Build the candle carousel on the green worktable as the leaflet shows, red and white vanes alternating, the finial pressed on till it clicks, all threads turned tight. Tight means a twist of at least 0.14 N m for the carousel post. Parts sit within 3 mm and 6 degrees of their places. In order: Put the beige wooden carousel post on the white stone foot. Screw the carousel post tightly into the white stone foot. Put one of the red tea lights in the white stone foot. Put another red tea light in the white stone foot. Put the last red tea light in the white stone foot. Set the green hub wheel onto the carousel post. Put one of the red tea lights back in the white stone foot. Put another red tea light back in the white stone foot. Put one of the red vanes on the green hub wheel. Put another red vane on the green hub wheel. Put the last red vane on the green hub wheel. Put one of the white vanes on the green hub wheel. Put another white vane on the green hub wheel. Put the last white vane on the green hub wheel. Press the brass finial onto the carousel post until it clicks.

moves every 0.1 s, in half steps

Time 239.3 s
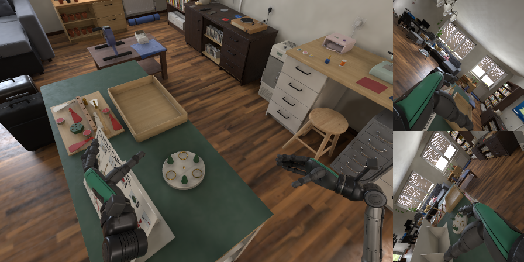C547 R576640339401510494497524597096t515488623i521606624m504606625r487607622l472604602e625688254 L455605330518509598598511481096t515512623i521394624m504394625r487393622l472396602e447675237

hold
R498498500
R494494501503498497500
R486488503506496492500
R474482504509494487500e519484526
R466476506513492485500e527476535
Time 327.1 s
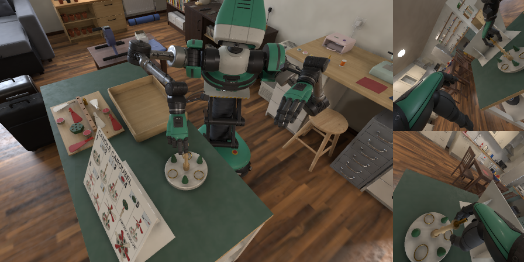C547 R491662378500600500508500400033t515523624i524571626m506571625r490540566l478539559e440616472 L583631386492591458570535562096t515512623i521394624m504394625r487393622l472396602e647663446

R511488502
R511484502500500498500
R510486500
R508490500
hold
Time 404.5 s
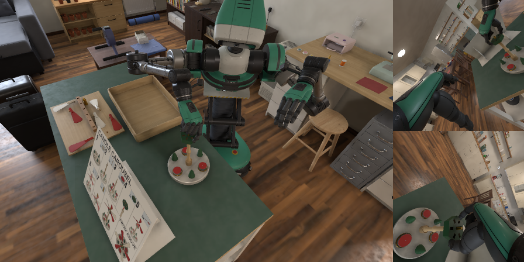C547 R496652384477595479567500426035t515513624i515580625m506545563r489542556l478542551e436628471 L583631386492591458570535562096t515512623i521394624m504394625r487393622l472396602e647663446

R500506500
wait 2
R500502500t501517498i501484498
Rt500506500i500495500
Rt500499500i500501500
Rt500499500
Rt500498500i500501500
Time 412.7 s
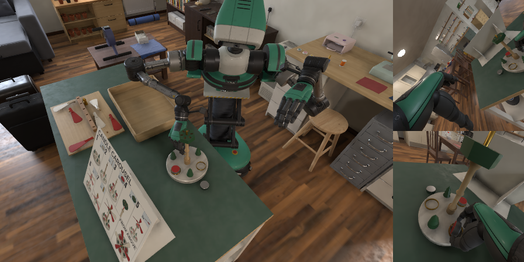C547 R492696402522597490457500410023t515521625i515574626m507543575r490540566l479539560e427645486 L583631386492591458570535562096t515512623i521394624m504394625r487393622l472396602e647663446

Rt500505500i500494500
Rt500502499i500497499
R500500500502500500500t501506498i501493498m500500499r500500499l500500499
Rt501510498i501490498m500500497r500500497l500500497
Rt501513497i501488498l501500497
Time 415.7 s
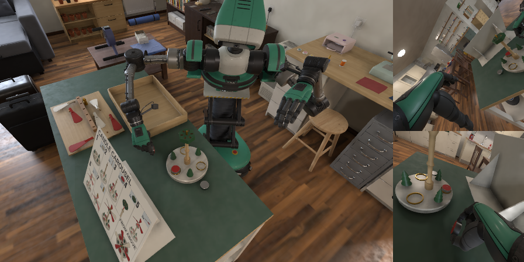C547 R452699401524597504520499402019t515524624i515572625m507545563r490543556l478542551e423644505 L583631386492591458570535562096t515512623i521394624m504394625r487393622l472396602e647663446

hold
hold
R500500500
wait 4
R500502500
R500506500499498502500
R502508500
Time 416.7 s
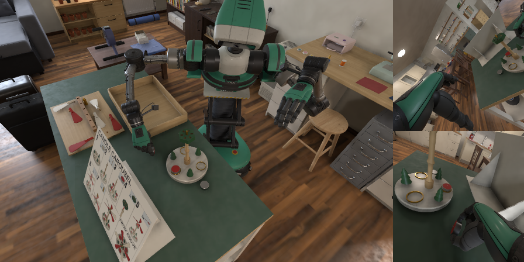C547 R452700401523597504521499402019t515524624i515572625m507545563r490543556l478542551e423644505 L583631386492591458570535562096t515512623i521394624m504394625r487393622l472396602e647663446

R502508501
R500508502
R498508500
R500506500
hold
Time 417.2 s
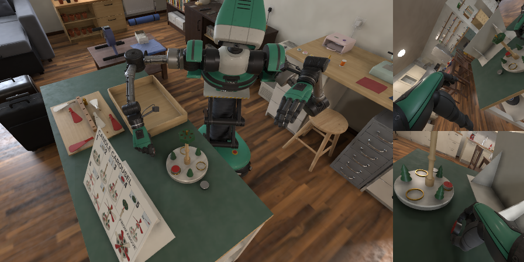C547 R452702401522597504521499402019t515524624i515572625m507545563r490543556l478542551e423644505 L583631386492591458570535562096t515512623i521394624m504394625r487393622l472396602e647663446

hold
Rt501510498
R500502500t500504499i501495499
Rt500499500i500501500
Rt500499500
Rt500499500i500502500
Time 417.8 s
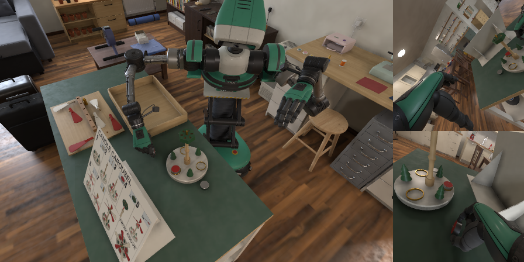C547 R452702401522597504521499402022t514522624i515573626m507545563r490543556l478542551e423644505 L583631386492591458570535562096t515512623i521394624m504394625r487393622l472396602e647663446

Rt500498500i500502500
Rt500496500i500504500
Rt500492500i500506500m500499505r500498504l500498504
Rm500498507r500499504l500499503
Rm500499509r500498506l501498506
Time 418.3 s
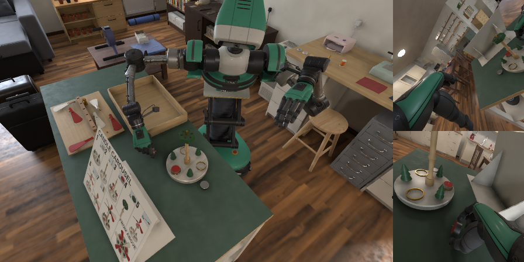C547 R452702401522597504521499402031t514515624i515579626m507543567r490541559l478540553e423644505 L583631386492591458570535562096t515512623i521394624m504394625r487393622l472396602e647663446

Rt501499500r500500504l500500503
R500498502499500504500m500501504r500500503l500500503
R502498501498500511500r500500502l500500502
R504496501496500519500r500500502
R506494501494500528500r500500502
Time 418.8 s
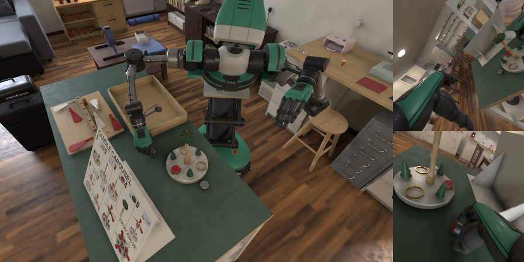C547 R452702402515599503521499402033t515514624i515580625m507544574r490541564l478540558e423644505 L583631386492591458570535562096t515512623i521394624m504394625r487393622l472396602e647663446

R507494502492500535500l501500501
R507494502492500537500r500499501
R509496502492500537500r500499501
R509498502491500539500
R509498502491500539500
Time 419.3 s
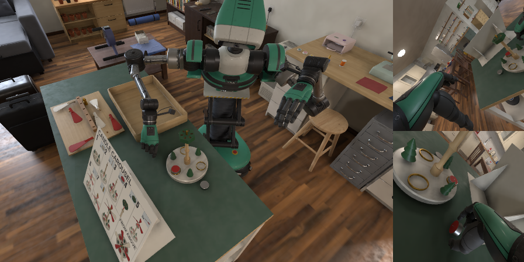C547 R453701402481598496521500402033t515514624i515580625m507544574r490540566l479540559e423644504 L583631386492591458570535562096t515512623i521394624m504394625r487393622l472396602e647663446

R506498501491500539500
R506500501493498539500
R509502502493498539500
R509504502491500539500
R509504502491500537500e505504468
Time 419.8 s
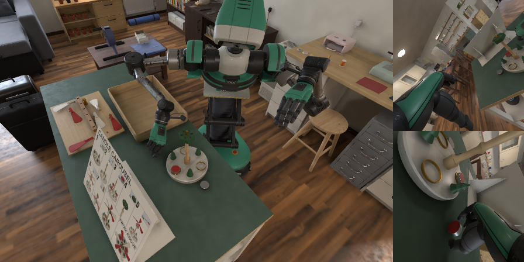C547 R454701402447584488522500402033t515514624i515580625m507544574r490540566l479540559e424646498 L583631386492591458570535562096t515512623i521394624m504394625r487393622l472396602e647663446

R507504502492500537500
R504502501492500537500
R504506501494500528500
R504504501496500519500
R502500501498500511500
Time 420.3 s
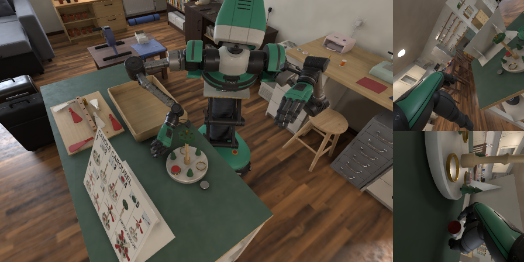C547 R454702402426565484522501402033t515514624i515580625m507544574r490540566l479540559e426648491 L583631386492591458570535562096t515512623i521394624m504394625r487393622l472396602e647663446

hold
hold
R502502500500498500500
R502504500
R502506501500498500500
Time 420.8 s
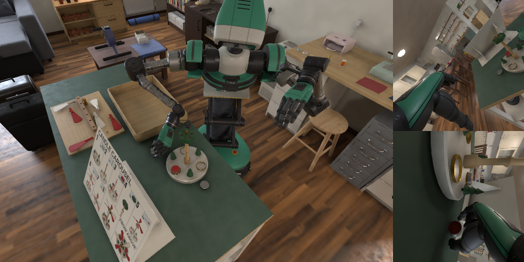C547 R455702402425564483523501403033t515514624i515580625m507544574r490540566l479540559e426648490 L583631386492591458570535562096t515512623i521394624m504394625r487393622l472396602e647663446

R502504501
R500502502500498500500
R500500500
Rt500505500i500495500
hold
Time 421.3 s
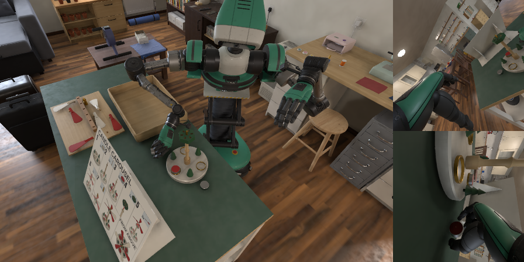C547 R455703402425564482524501403031t515515624i515579626m507544574r490540566l479540559e426648490 L583631386492591458570535562096t515512623i521394624m504394625r487393622l472396602e647663446

Rt500505500i500495500
Rt500504500i500494500
Rt500504500i500494500
Rt500504500i500494500
Rt500499500i500498500
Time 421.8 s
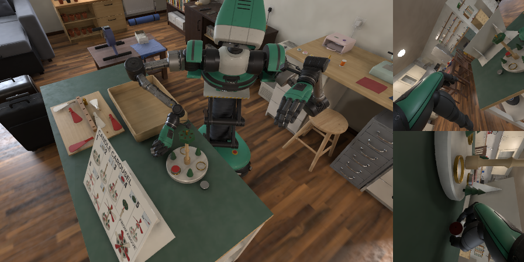C547 R455703402425564482524501403021t515521625i515571626m507544574r490540566l479540559e426648490 L583631386492591458570535562096t515512623i521394624m504394625r487393622l472396602e647663446

Rt500504499i501495499r500500499
Rt500509498i501491498m500500497r500500497l500500498
Rt501512497i502489497
Rt501511498m500500497r500500497l501500497
Rt501512498i501488497m500500497r500500497
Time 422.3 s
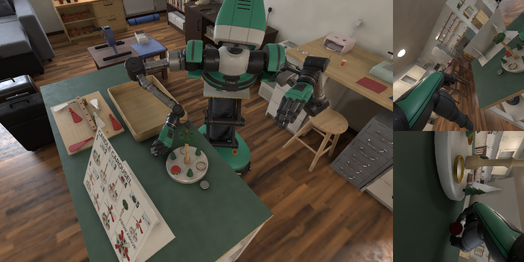C547 R455703402425564482524501403020t515522624i516569625m507544570r490540563l479540556e426648490 L583631386492591458570535562096t515512623i521394624m504394625r487393622l472396602e647663446

Rm500500497r500500497l501500498
Rm500500497r500500497l500500498
hold
Rm500500497r500501497l500500498
hold
R500496500501500498500m500500497l500501498
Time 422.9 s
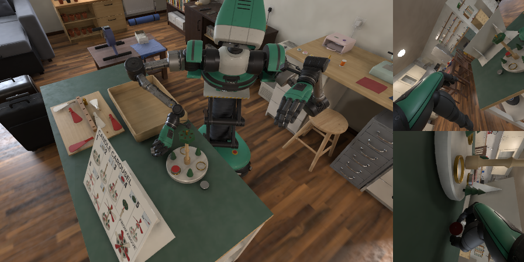C547 R455703402425564482524501403020t515522624i515569625m507544565r490541558l479540553e426648490 L583631386492591458570535562096t515512623i521394624m504394625r487393622l472396602e647663446

R498492500502500493500
R496486499504500485500m500501498r499501499
R494484499506500474500
R496484499507500469500r500501499l500501499
R496490499506500474500
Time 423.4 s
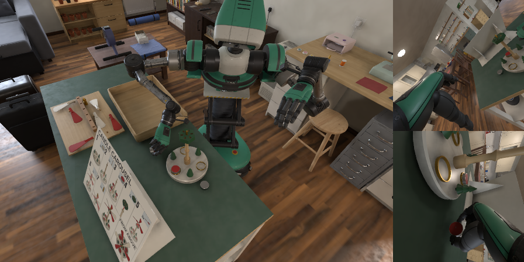C547 R455700402437577485524501403020t515522624i515569625m507545563r490542557l478541552e425646496 L583631386492591458570535562096t515512623i521394624m504394625r487393622l472396602e647663446

R496494499505500478500
R496496499504500481500r500502499
R496496501504502481500
R496496501504500481500
R496496499504500481500
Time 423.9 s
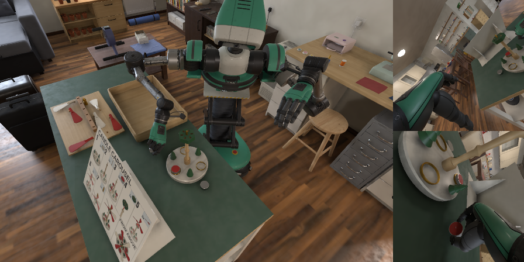C547 R454699402453588489524500403020t515522624i515569625m507545563r490543556l478542551e424645500 L583631386492591458570535562096t515512623i521394624m504394625r487393622l472396602e647663446

R496498499505500480500
R496498499505500480500
R496496499505500480500
R496496499504500483500
R496498499504500483500
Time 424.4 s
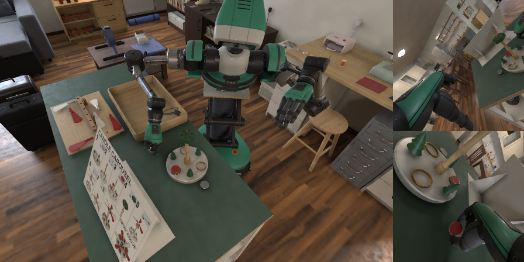C547 R454699402470595493524500403020t515522624i515569625m507545563r490543556l478542551e424644503 L583631386492591458570535562096t515512623i521394624m504394625r487393622l472396602e647663446

R496500501506500476500
R494498499508500467500
R492498500509500463500
R492498500509500463500
R493498498508500467500
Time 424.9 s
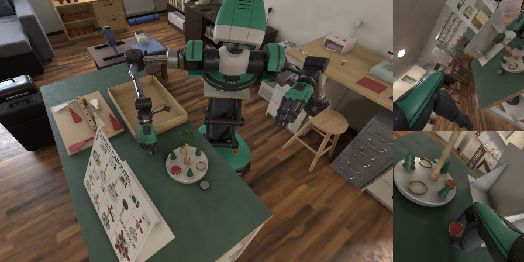C547 R453699402499600500524500403020t515522624i515569625m507545563r490543556l478542551e423644505 L583631386492591458570535562096t515512623i521394624m504394625r487393622l472396602e647663446

R493500498506502474500
R496500499505502478500
R496500501504500481500
R496500501504500481500
R496502501505500480500
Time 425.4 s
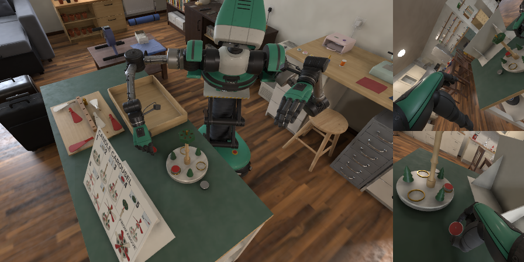C547 R452699401520598504523500403020t515522624i515569625m507545563r490543556l478542551e423644504 L583631386492591458570535562096t515512623i521394624m504394625r487393622l472396602e647663446

R496502499505500480500
R496502499504500481500
R496502499505500476500
R494504499509500469500
R494508499510500465500
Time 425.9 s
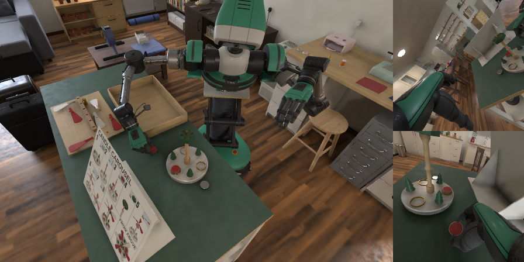C547 R452699401541590510523500403020t515522624i515569625m507545563r490543556l478542551e424645502 L583631386492591458570535562096t515512623i521394624m504394625r487393622l472396602e647663446

R494510499508500465500
R496510499507500469500
R496506499505500478500
R498504500503500487500
R500500500
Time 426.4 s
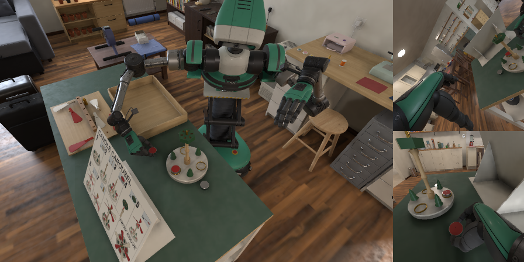C547 R451701401562577514523500403020t515522624i515569625m507545563r490543556l478542551e424647497 L583631386492591458570535562096t515512623i521394624m504394625r487393622l472396602e647663446

hold
hold
R500500500
R500502500
R500504500
R500506502
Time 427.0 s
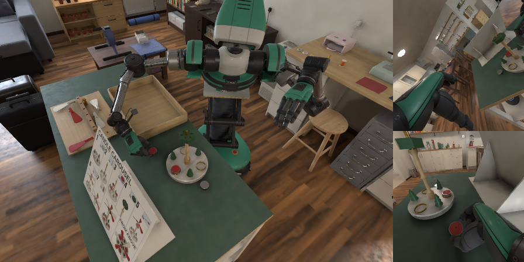C547 R451702401562577514523500403020t515522624i515569625m507545563r490543556l478542551e424647497 L583631386492591458570535562096t515512623i521394624m504394625r487393622l472396602e647663446

R500508502498500500500
R500510500
R500508500
R500506500
hold
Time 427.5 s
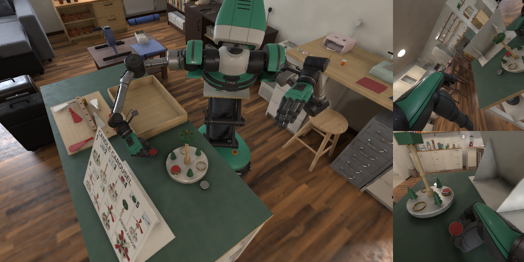C547 R451704401562577514523499403020t515522624i515569625m507545563r490543556l478542551e424648497 L583631386492591458570535562096t515512623i521394624m504394625r487393622l472396602e647663446

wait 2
Rt500506499i501494499
Rt499500500i500500501
Rt500499500i500501500
Rt500498500i500501500
Rt500498500i500502499
Rt500497500i500503500
Rt500494500i500508500m500499504r500498504l500499503
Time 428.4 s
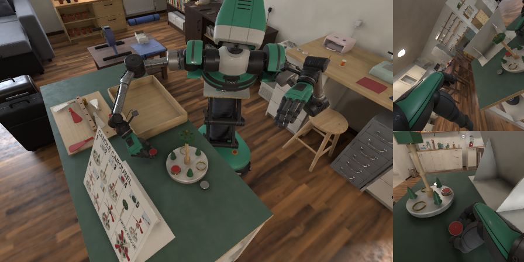C547 R451704401562577514523499403025t515518624i515573625m507545563r490543556l478542551e424648497 L583631386492591458570535562096t515512623i521394624m504394625r487393622l472396602e647663446

Rt500495500m500499506
Rm499500507r500498507l501498506
Rm499500506r500499504
R500498500501500504500m500500505r499500503l500500503
R502498501498500509500r500500502l500500502
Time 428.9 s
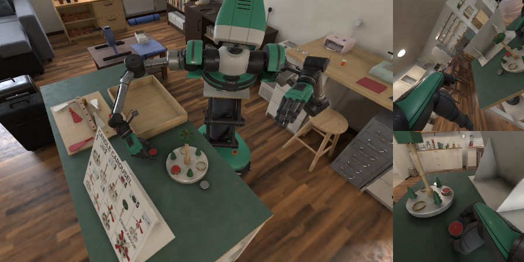C547 R451704401561578514523500403033t515514624i515579625m506544572r490541563l479539557e424648497 L583631386492591458570535562096t515512623i521394624m504394625r487393622l472396602e647663446

R502496501497502515500m500500502r500500502
R502492501495502524500r500500502
R504490501495504530500l500500501
R505490503494504534500r500499501
R505492503494504536500
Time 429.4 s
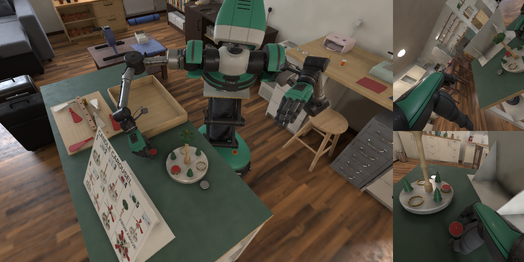C547 R452703401542590509520501402033t515513624i515579625m506544574r490541566l478539559e424645502 L583631386492591458570535562096t515512623i521394624m504394625r487393622l472396602e647663446

R505494503494504536500
R506494501492504535500
R506494501492502535500
R507496502494502536500
R505498503494504536500
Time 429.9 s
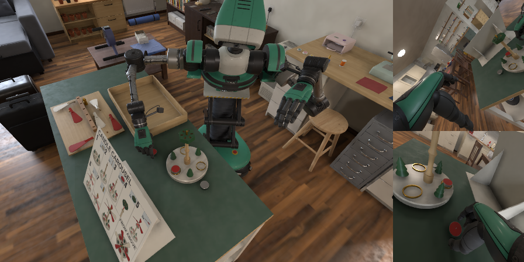C547 R452702402510599503517502401033t515513624i515579625m506544574r490540566l478539559e423644505 L583631386492591458570535562096t515512623i521394624m504394625r487393622l472396602e647663446

R507498502494504536500
R507500502494504536500
R506500501492504537500
R506500501492504537500
R506500501494502534500
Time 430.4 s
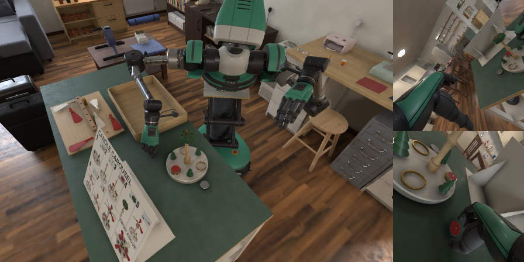C547 R453702402476597498513501401033t515513624i515579625m506544574r490540566l478539559e424645502 L583631386492591458570535562096t515512623i521394624m504394625r487393622l472396602e647663446

R506502501495502532500
R504502501496502528500
R504500501496502519500
R502500501497502511500
hold
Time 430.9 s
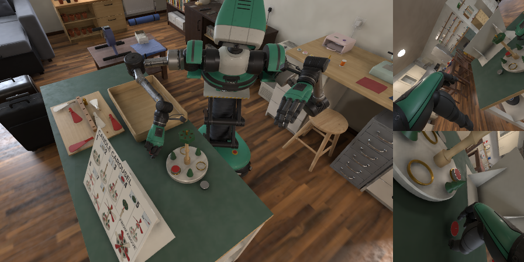C547 R453702402456590495511500401033t515513624i515579625m506544574r490540566l478539559e424646498 L583631386492591458570535562096t515512623i521394624m504394625r487393622l472396602e647663446

hold
hold
R500500500502500500500
R500502500
R500504500502500500500
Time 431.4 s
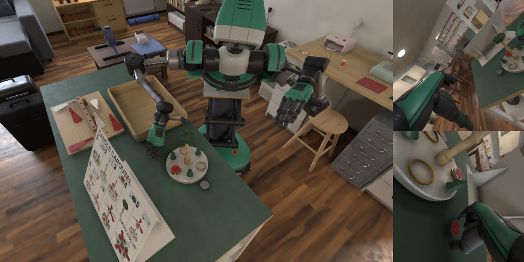C547 R453703402456590496511501401033t515513624i515579625m506544574r490540566l478539559e424646498 L583631386492591458570535562096t515512623i521394624m504394625r487393622l472396602e647663446

Rt500503500i501497500
Rt500505500i501495500
R500500502t500505500i500495500
Rt500504500i500496500
Rt500504500i500496500
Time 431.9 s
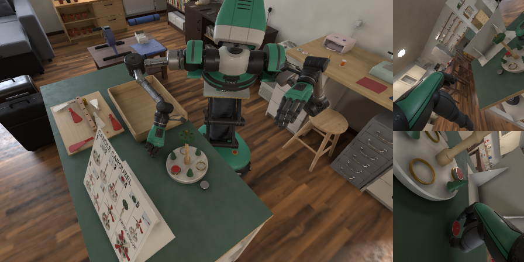C547 R453703402456590496511501401025t515519624i515574625m506544574r490540566l478539559e424646497 L583631386492591458570535562096t515512623i521394624m504394625r487393622l472396602e647663446

Rt500504500i500496500
Rt500504500i500496500
Rt499500500i499500500
Rt500504499i500496499
Rt500508498i501491498m500500497r500500497l501500498
Rt501511498i502489498
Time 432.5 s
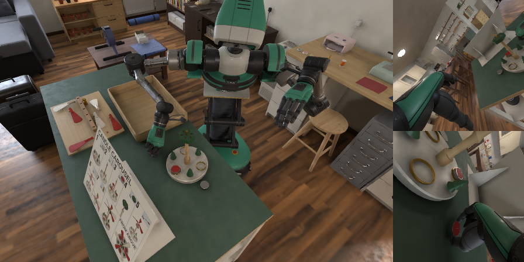C547 R453703402456590496511501401020t515522624i515571625m506544572r490540564l479539558e424646497 L583631386492591458570535562096t515512623i521394624m504394625r487393622l472396602e647663446

Rm500500497r500500497l501500497
Rt501511498i501489498m500500497r500500497
Rm500500497r500500497l501500498
Rm500500497r500500497l500500498
hold
Rm500500497r500501497l500500498
R500498500
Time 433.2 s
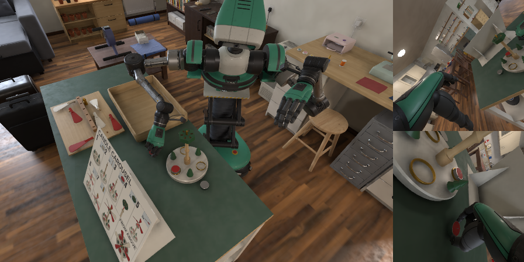C547 R453703402456590496511501401020t515522624i515570625m506544566r490540559l479540554e424646497 L583631386492591458570535562096t515512623i521394624m504394625r487393622l472396602e647663446

R500494500m500500497l500501498
R502488501
R510476506500502502500m500501498r499501499
R521466511502506501500
R540458519504514501500r500501499l500501499
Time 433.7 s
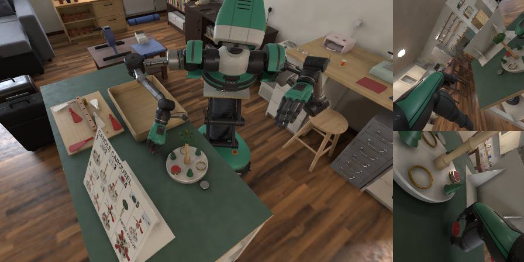C547 R455699403455589498509502400020t515522624i515570625m506545563r490541557l478541552e424646497 L583631386492591458570535562096t515512623i521394624m504394625r487393622l472396602e647663446

R558454529505520503500e508492457
R573452538505524505500
R584452539507526504500r500502499
R590458532505524503500
R593462517501520504500
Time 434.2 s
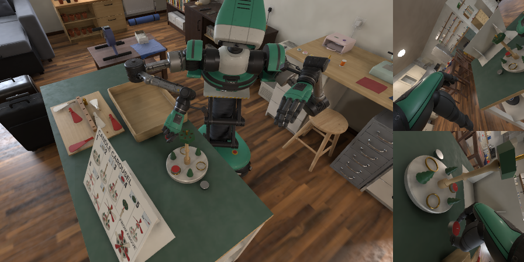C547 R475687413454588511488506401020t515522624i515570625m506545563r490543556l478541551e430645479 L583631386492591458570535562096t515512623i521394624m504394625r487393622l472396602e647663446

R596468497497512505500e559490395
R600474480493504506500e570478399
R601478465489498505500e573458412
R599480457487496505500e580442423
R592484455487496505500e581436437
